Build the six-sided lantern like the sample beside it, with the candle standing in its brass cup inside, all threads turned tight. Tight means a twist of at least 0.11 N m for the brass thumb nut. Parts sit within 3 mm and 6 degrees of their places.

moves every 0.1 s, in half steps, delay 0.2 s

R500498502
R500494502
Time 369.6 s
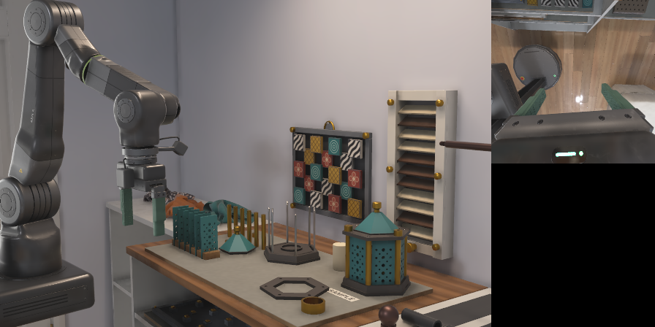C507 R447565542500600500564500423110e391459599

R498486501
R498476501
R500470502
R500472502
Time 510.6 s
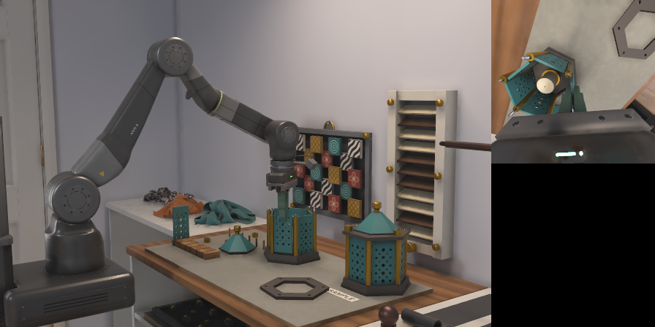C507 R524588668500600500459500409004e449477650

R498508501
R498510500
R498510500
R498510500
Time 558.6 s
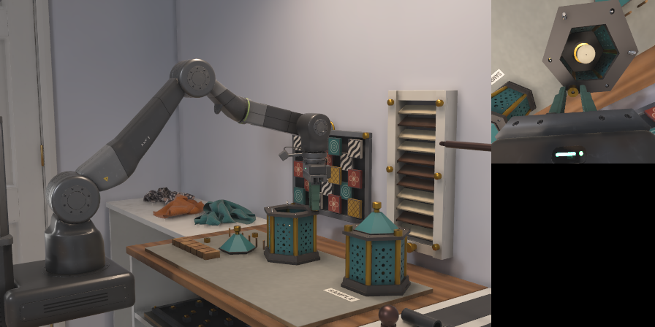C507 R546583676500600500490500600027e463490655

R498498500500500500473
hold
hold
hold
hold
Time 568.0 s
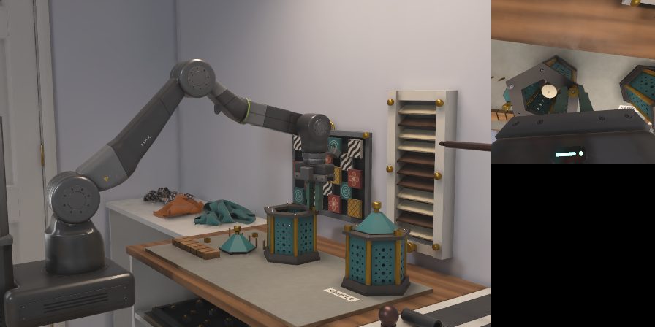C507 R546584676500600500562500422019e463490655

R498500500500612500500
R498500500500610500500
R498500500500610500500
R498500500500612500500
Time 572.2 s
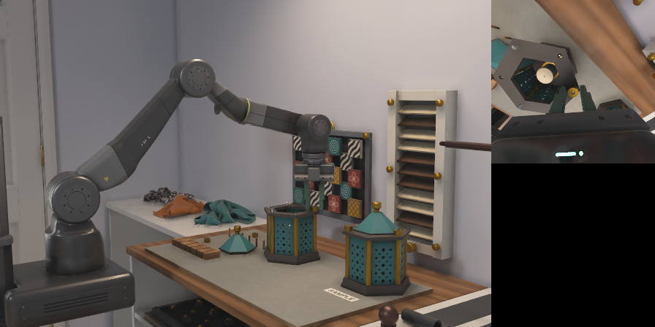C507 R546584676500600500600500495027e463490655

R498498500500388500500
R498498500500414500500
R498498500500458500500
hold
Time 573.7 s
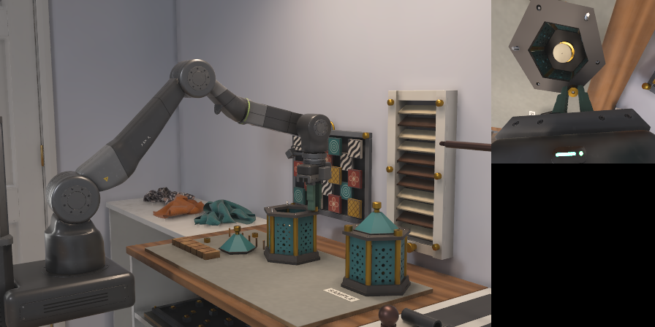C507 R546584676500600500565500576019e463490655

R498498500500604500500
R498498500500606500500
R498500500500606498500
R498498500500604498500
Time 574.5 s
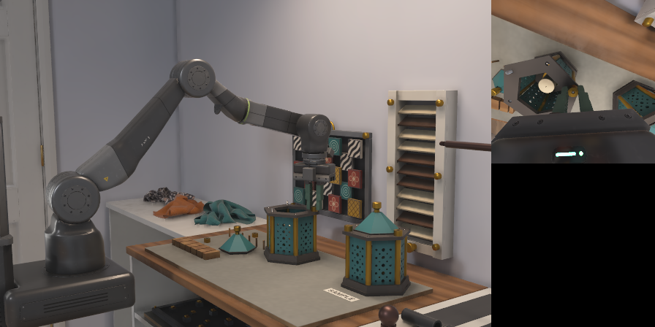C507 R546584676500600500580500440019e463490655

R498498500500606500500
R498498500500606498500
R498498500500604498500
R498498500500604500500
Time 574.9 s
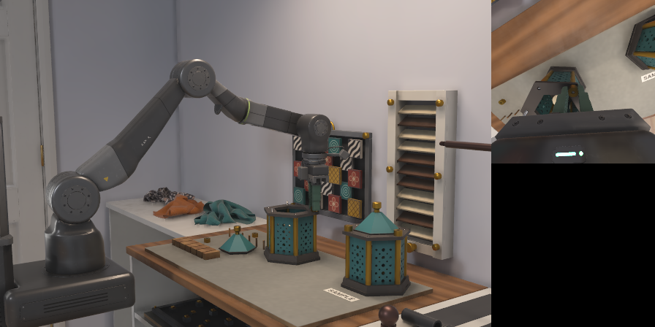C507 R546584676500600500512500401019e463490655

R498498500500606500500
R498498500500606500500
R498498500500602500500
R498498500500586498500
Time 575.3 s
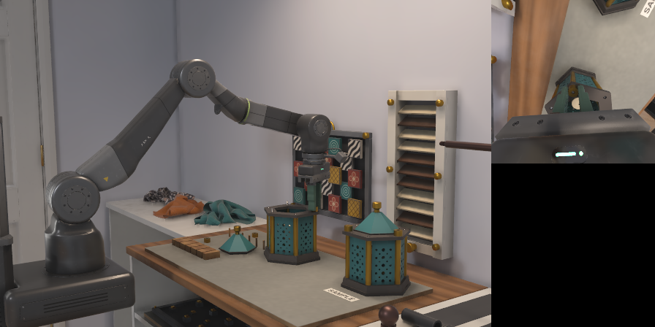C507 R546584676500600500437500422019e463490655

R498498500500568498500
R498498501500560500500
R498498501500560500500
R498498500500560500500
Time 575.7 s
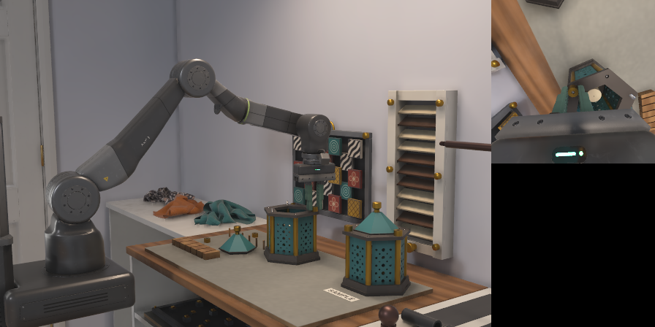C507 R546584676500600500403500476020e463490655

R498498500500558500500
R498500500500558500500
R498500500500554498500
R496500499500532498500
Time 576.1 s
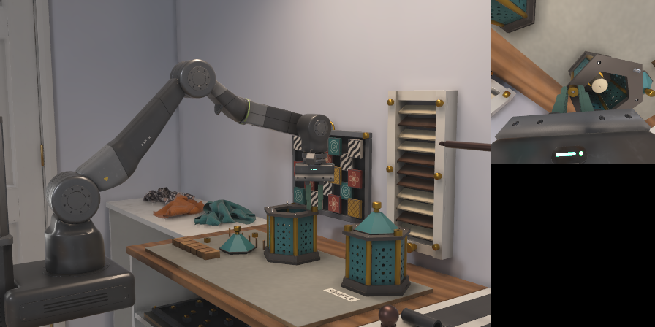C507 R546584676500600500402500520020e463490655

R496498499500512500500
hold
hold
hold
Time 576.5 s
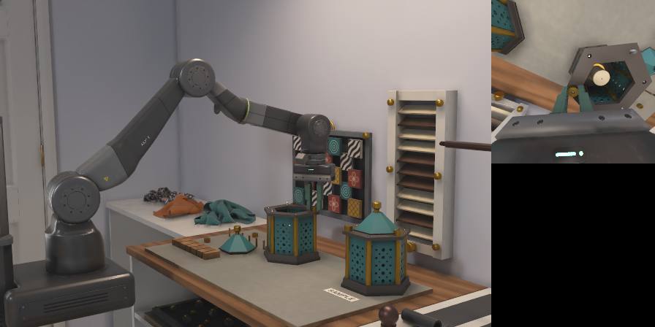C507 R546584676500600500410500544019e463490655

R498498500500502500519
hold
hold
hold
R498498500500500500500
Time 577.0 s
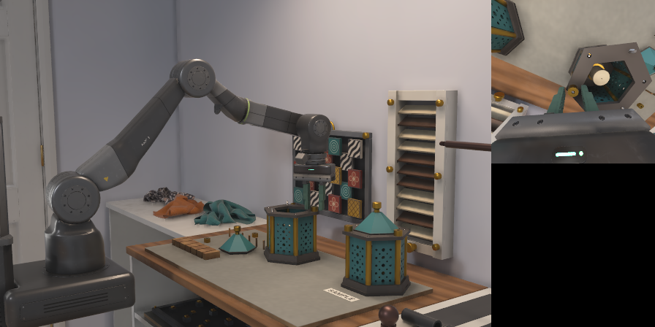C507 R546584676500600500410500544038e463490655

R498488500
R496474501500498500500
R489460510500486500500
R482456525500468500500
R468466548500440500500
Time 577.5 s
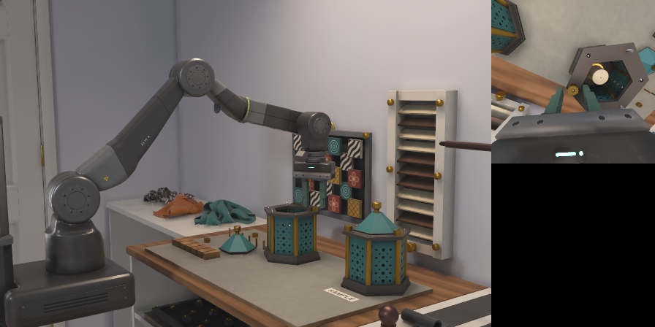C507 R546581676500600500410500544038e462489655

R457482570500414500500
R448494580500402500500
R448502582500398500500
R448510582500396500500
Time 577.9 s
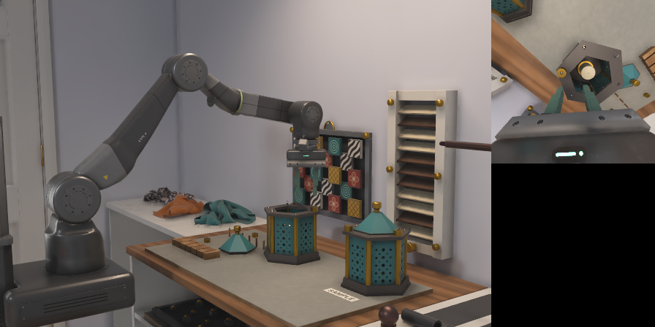C507 R540575686500600500400500502038e457486659

R448516582500396500500
R448522582500396500500
R448526580500396500500
R448530580500398502500
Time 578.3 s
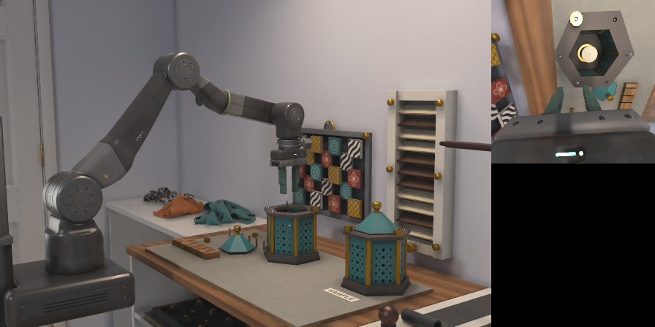C507 R529577705500600500428500430038e451485667

R449534578500398502500
R451540579502400500500
R452546575502404500500
R455554570500410500500
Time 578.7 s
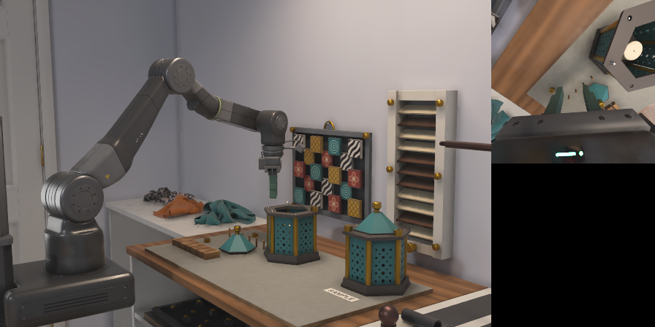C507 R518584723500600499499499400038e447489677

R458562564500416500500
R465564552500432500500
R475564535502452500500
R487558520502472500500
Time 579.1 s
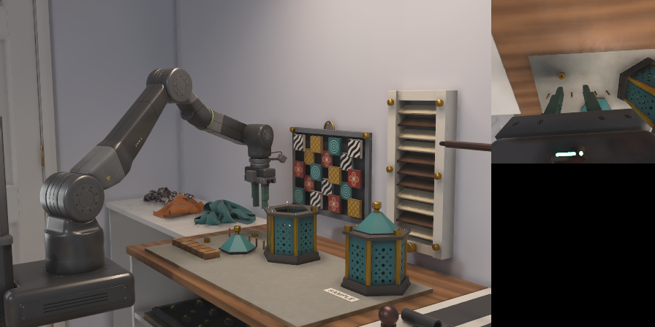C507 R508596739500600499563499423038e444495687

R494548507500488500500
R498532500500496500500
R499518498
R499508498
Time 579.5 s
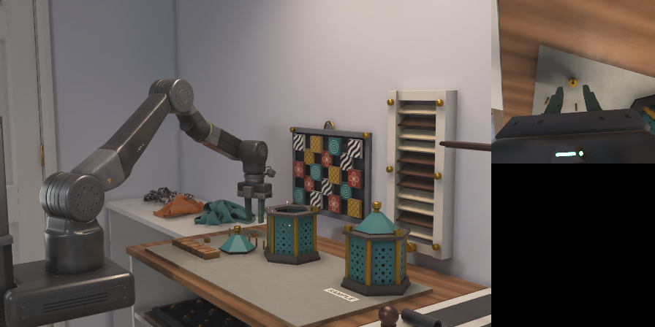C507 R505609745500600499580500441038e445502693

hold
hold
hold
hold
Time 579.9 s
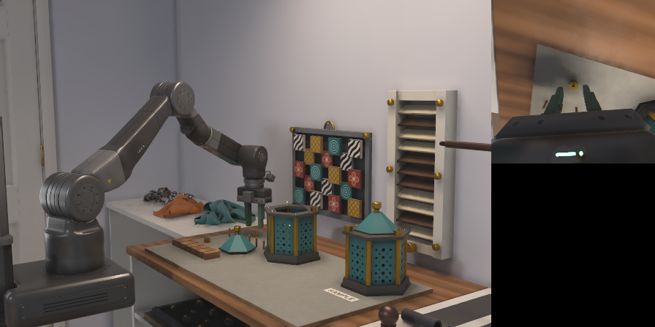C507 R505612745500600500581500441038e445504694

hold
R501498496
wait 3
R499506498500492500500
R499516498500486500500
R499528498500488500500
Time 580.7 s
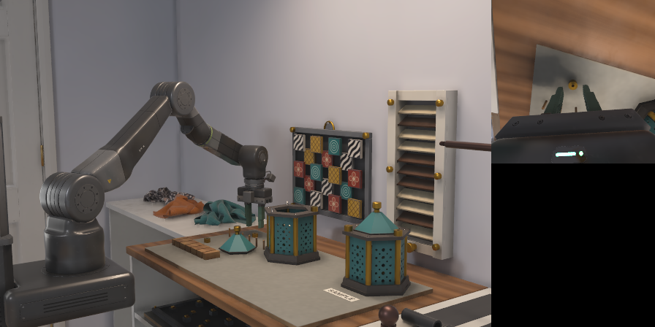C507 R505612745500600500581500441038e445504694

R499532498
R499526498502496500500
R499514498
R499504496
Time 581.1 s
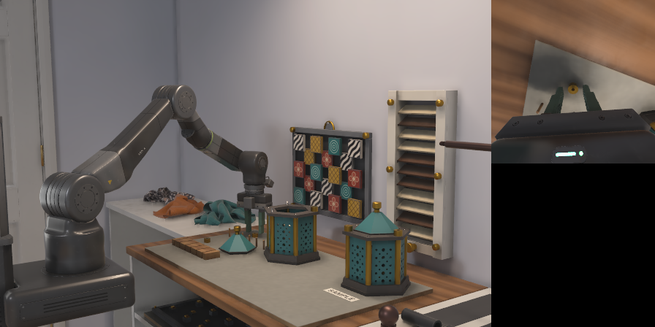C507 R505617745500600499585500447038e446507695

R500500498
hold
hold
R499498498500500500474
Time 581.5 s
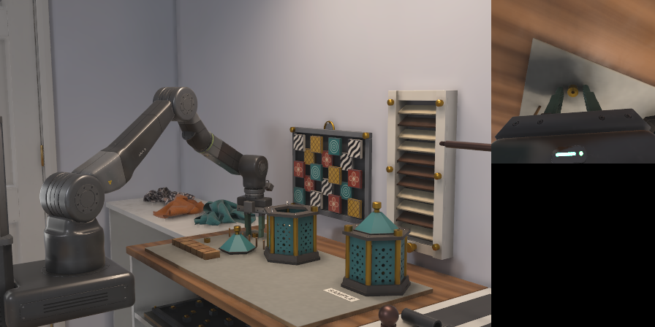C507 R505620745500600500586500448038e447508696

hold
hold
hold
hold
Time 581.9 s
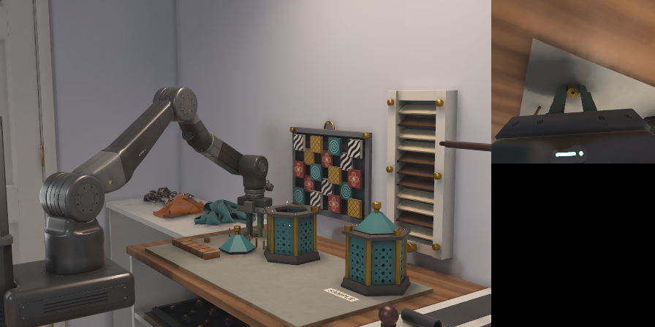C507 R505620745500600500586500448019e447508696

hold
R499496498
R499484498500500498490
R501468494500494498500
R509446478500470500500
R520430459500442502500
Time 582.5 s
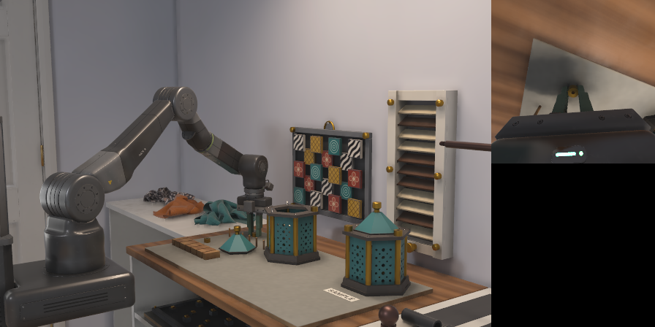C507 R505619745500600500586500448019e446507695

R527422445500418500500
R530422433500402500500
R533424428500392500500
R533430428498390500500
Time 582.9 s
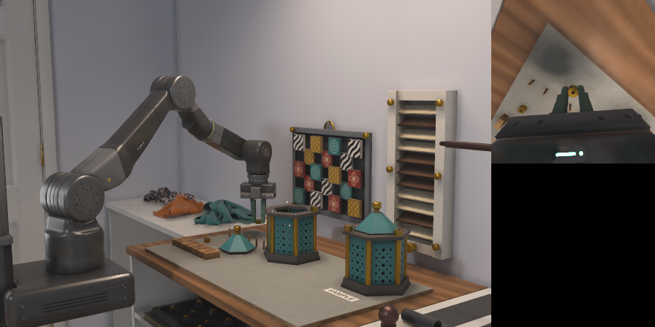C507 R509605737500600500599500486019e446498688

R533434430498390500500
R533436430500390500500
R533440428500390500500
R533444428500392500500
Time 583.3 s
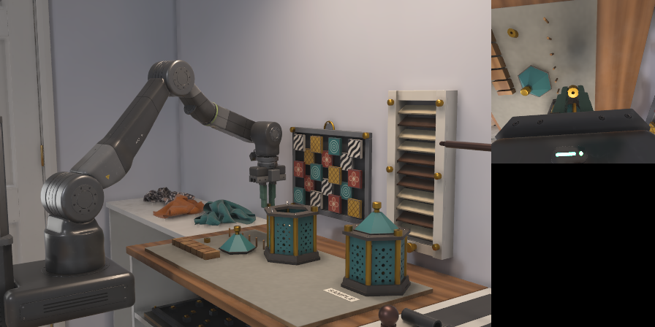C507 R516589722500600500577500563019e447489677

R531452435498402500500
R525464444498414500500
R518484459500434500500
R513500470500454500500
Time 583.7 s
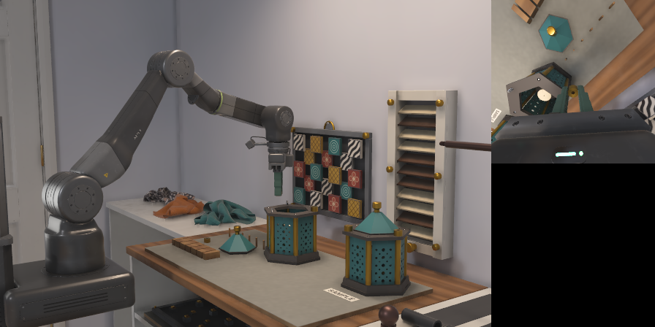C507 R523577706500600500509500600019e447483667

R508510485500476500500
R501514496
R496510499
hold
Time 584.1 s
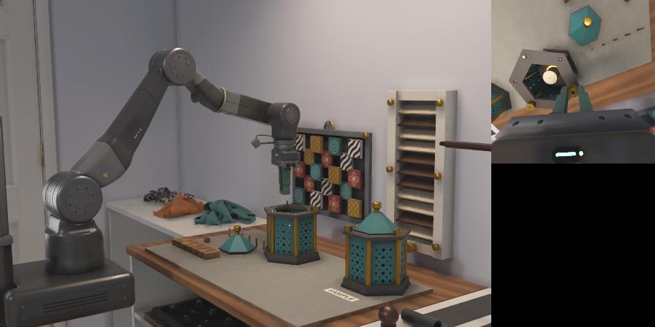C507 R527577700500600500472500596019e449482664

R498498500
hold
hold
hold
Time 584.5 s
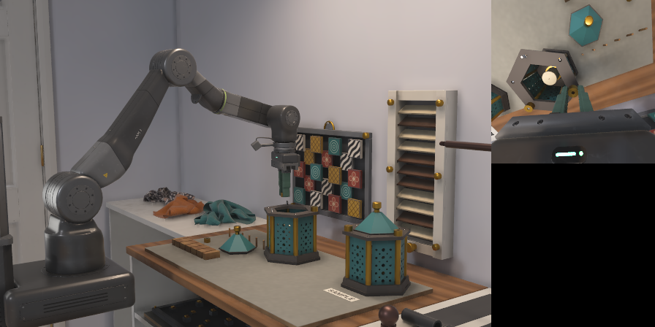C507 R527578700500600500472500596019e449483664

hold
R498500500
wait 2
R498498500
hold
R502500500
R510506502
R512514503
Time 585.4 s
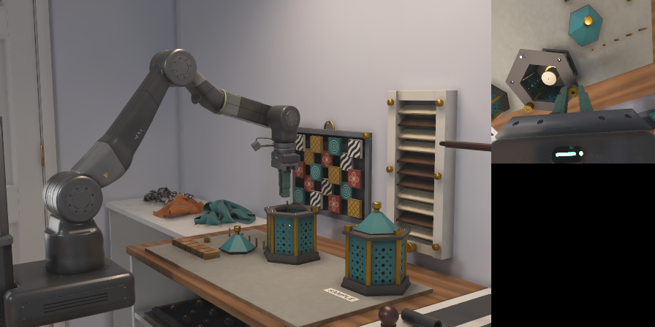C507 R527578700500600500472500596019e449483664

R506518501
R500516500
R498514500
R498510500500524498500
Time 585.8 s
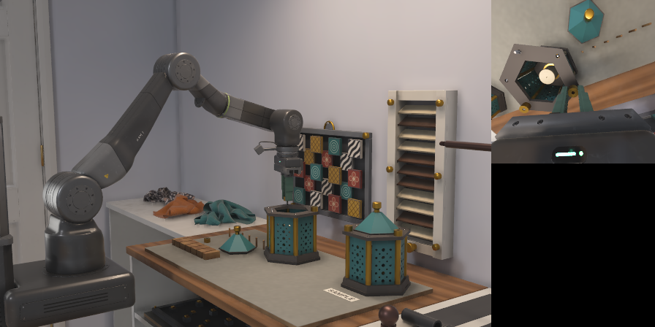C507 R529582701500600500472500596019e452485666

R498504500500570498500
R498500500500600500500
R496500499500608500500
R496500499500610500500
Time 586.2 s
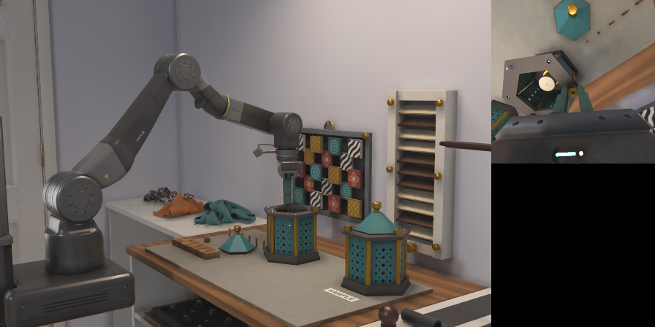C507 R529583701500600500507500600019e452486666

R496500499500612500500
R496500499500612500500
R496500499502612500500
R496500499502610500500
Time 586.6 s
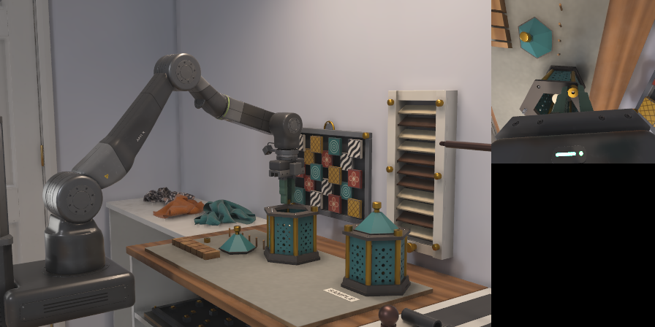C507 R529583701500600500579500562019e452486666

R496500499500610500500
R496500499500612500500
R496500499500612500500
R496500499500610500500
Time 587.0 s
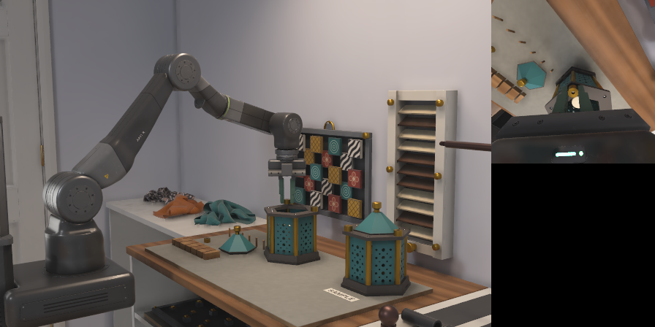C507 R529583701500600500598500482019e452486666

R496500499500610500500
R496500499500612500500
R496500499500612498500
R496500499500610498500
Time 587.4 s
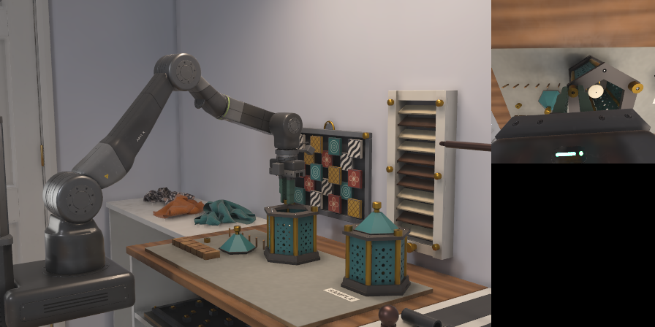C507 R529584701500600500552500415019e452486666

R496500499500610500500
R496500499500612500500
R498500500502612500500
R498500500502612500500
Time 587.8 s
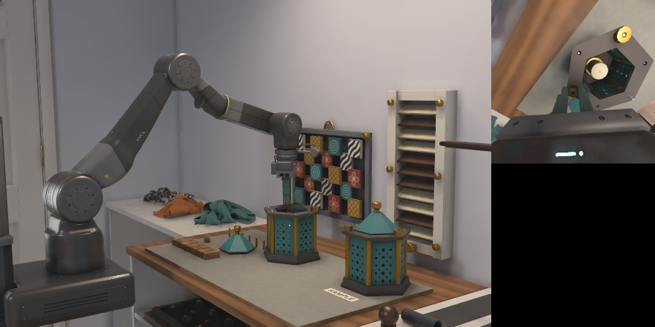C507 R529584701501600500470500404019e452486666

R498500500500610500500
R498500500500610500500
R498500500502612500500
R498500500500612500500
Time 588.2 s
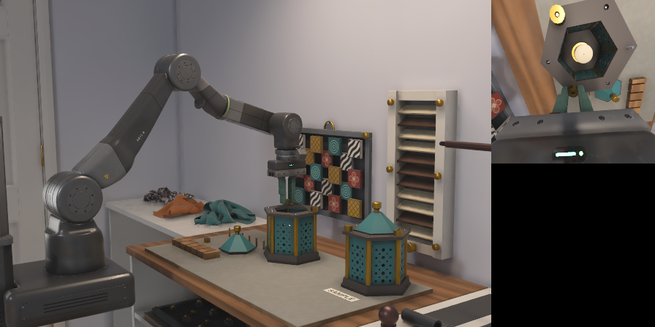C507 R529584701500600500409500459019e452486666

R498500500500610500500
R498500500500586498500
R498500500500542498500
hold
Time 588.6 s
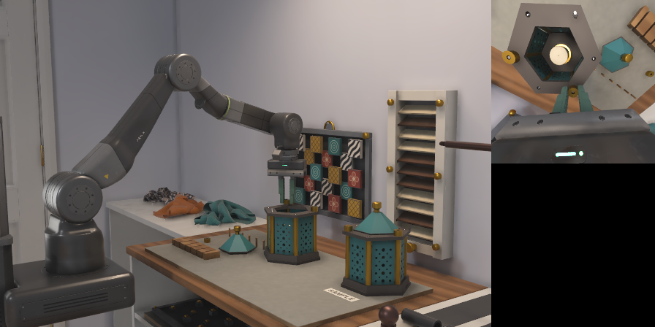C507 R529584701500600500408500539019e452486666

hold
R498500500500498500510
R498500500500498500508
hold
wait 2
